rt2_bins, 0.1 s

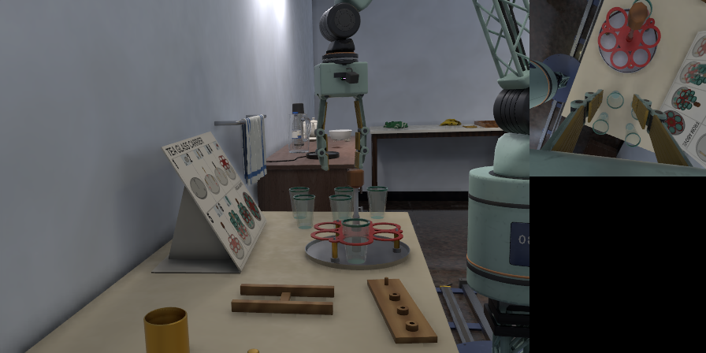R 249 -492 189, 2 0 -100, 32 -95 0, 75. Camera 1535 -396 358, -96 -22 -16, -22 97 -4

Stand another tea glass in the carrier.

0 124 128 116 129 128 129 147
